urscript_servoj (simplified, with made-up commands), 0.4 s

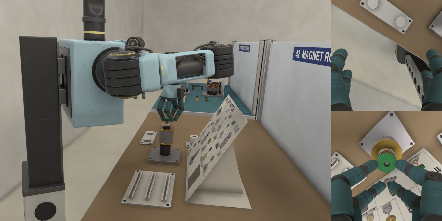R joints 98 2 -95 94 97 -85 72, 366 87 1024, 0 0 -100, 95 33 0, 25, tips 19 -20 131, 19 21 131, -19 9 128, -19 -10 127. L joints 95 99 -80 136 -80 101 -52, 310 351 1076, 0 0 -100, 0 -100 0, 112, tips 19 66 131, 19 -66 131, -19 -66 131, -19 66 131. Torso joints 745. Base. Camera -139 -888 1314, 43 87 -23, 90 -43 5
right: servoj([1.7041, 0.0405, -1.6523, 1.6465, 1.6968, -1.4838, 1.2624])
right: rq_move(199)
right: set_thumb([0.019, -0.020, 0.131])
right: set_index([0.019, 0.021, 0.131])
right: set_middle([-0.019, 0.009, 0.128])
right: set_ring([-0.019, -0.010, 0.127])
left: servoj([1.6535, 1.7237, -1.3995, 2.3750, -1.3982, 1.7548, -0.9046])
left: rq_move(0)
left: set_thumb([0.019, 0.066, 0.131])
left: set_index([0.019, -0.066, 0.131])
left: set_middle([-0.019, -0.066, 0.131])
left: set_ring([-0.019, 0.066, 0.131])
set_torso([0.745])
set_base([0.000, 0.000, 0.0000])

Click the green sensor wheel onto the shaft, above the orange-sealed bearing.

right: servoj([1.6919, 0.0392, -1.6635, 1.6461, 1.6843, -1.4721, 1.2629])
right: rq_move(232)
right: set_thumb([0.019, -0.014, 0.129])
right: set_index([0.019, 0.009, 0.127])
right: set_middle([-0.019, 0.009, 0.127])
right: set_ring([-0.019, -0.009, 0.127])
left: servoj([1.6536, 1.7231, -1.3993, 2.3753, -1.3980, 1.7551, -0.9038])
